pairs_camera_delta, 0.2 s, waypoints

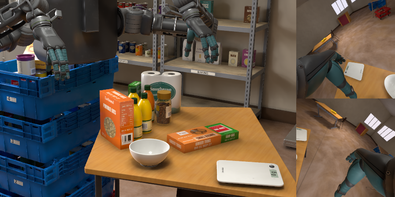R -279 -82 1346, -1 96 30, 60 24 -76, 96, tips 15 -12 123, 21 106 124, 4 106 125, -13 107 122. L 177 -149 1567, -1 95 30, -60 -25 76, 96, tips 15 12 123, 21 -106 124, 4 -106 125, -13 -107 122. Base. Camera 717, 1 -96 -30

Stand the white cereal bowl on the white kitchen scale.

R: position x=-1 y=+0 z=+0 rotation rx=+0.0 ry=+0.0 rz=+0.2 | L: position x=+0 y=+0 z=+0 rotation rx=-0.1 ry=+0.0 rz=+0.0 | base forward=+28 left=+11 turn_left=-4.8
